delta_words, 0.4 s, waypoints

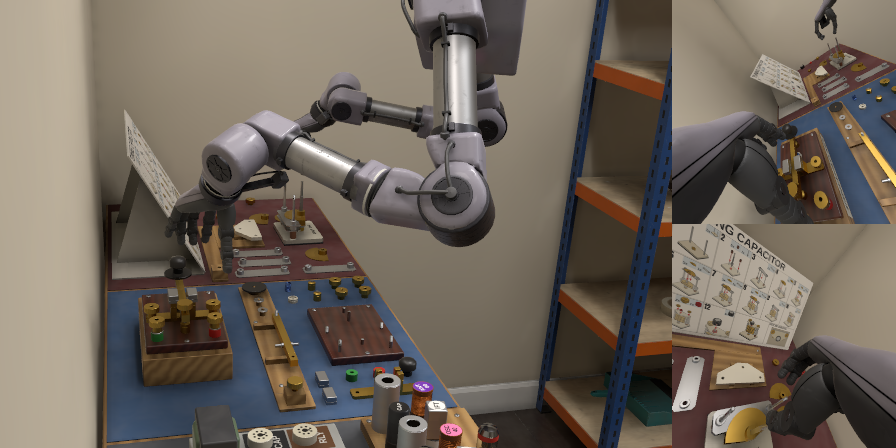R -78 547 1877, -5 100 1, -92 -5 38, 44, tips 15 17 124, 23 76 125, 5 76 125, -11 40 66, -27 38 59. L -174 510 1246, -3 100 5, 51 5 -86, 96, tips 15 12 123, 26 -105 124, 5 -106 125, -16 -106 122, -40 -102 103. Base. Camera 721, 2 34 94, 100 -5 0

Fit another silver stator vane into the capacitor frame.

R right 2 down 2 near 3 tipaway 0 open 1t500500500i500499500m500499500r500500499l500500500 L right 2 near 3 tipaway 0 B427540572
